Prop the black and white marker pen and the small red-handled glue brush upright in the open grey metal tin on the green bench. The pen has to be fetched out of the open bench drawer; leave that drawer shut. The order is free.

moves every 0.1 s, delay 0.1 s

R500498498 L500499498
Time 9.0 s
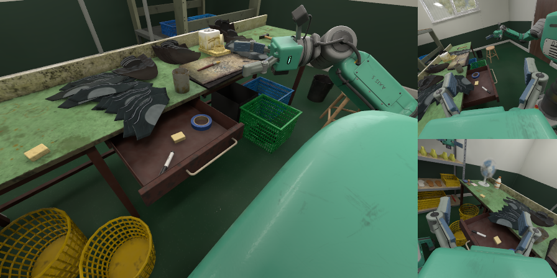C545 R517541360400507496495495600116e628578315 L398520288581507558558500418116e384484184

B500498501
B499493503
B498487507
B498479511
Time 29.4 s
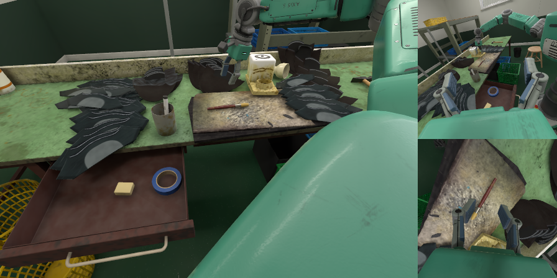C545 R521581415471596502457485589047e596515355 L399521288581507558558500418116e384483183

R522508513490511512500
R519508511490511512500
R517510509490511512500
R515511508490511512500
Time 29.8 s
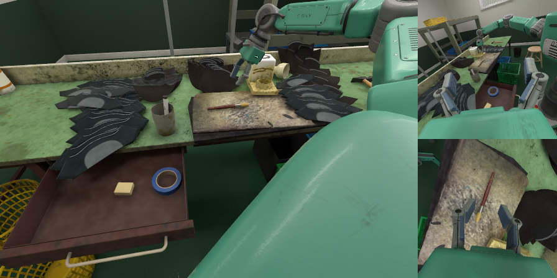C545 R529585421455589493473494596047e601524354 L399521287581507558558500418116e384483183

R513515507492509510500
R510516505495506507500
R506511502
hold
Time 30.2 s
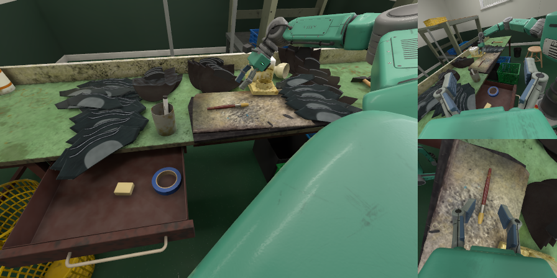C545 R533592424445583490483500599047e602529354 L398521287581507558558500418116e384483183

R500498498500500500500
hold
hold
R500497498
hold
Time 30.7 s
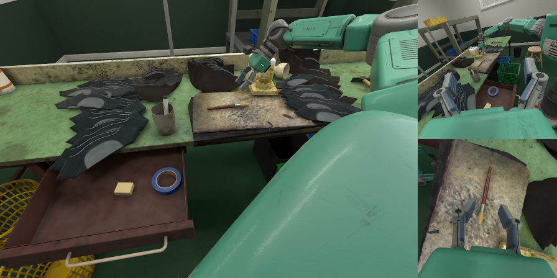C545 R533592424445583490483500599047e601529355 L398521287581507558558500418116e384483183

R499497497
R498496496
R499496496
hold
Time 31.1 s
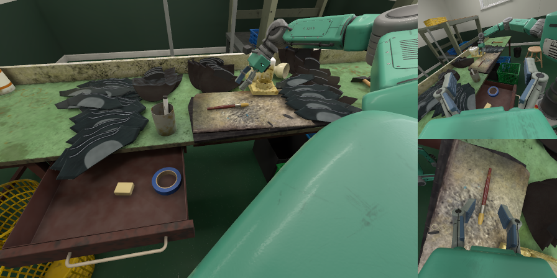C545 R533591423445583490483500599047e602529354 L398521287582507558558500418116e384483183

hold
hold
R500507497
R500517497
R500527497500500499500
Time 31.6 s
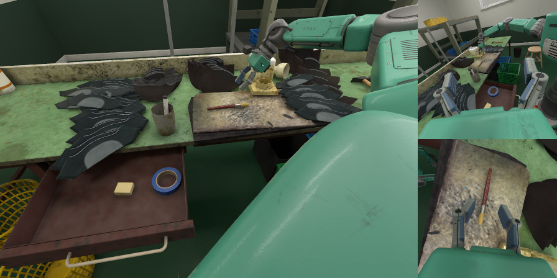C545 R533595423445583490483500599047e601529355 L398521287581507558558500418116e384483183

R499531497
R500533497
R500531498
R501525499
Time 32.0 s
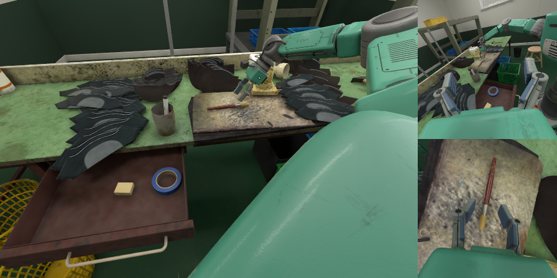C545 R533608423445583490483501598047e598531357 L398521287581507558558500418116e384483183

R500519499
R500512498
R500507498
hold
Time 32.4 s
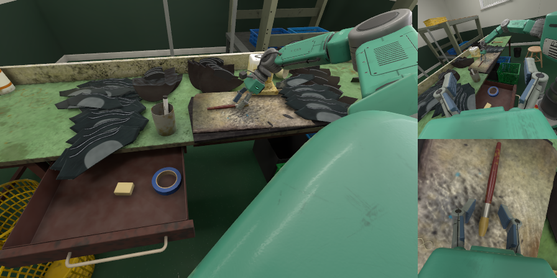C545 R532616423445583490483500599047e595533359 L399521287581507558558500418116e384483183

hold
R500498498500500500460
R500498498500500500460
R500498498500500500460
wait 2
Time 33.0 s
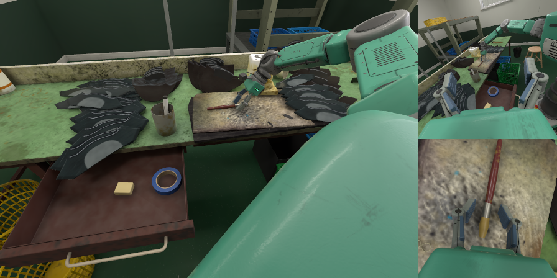C545 R532616423445583490483500599045e595533359 L398521287582507558558500418116e384483183

R501498498500500500462
hold
hold
hold
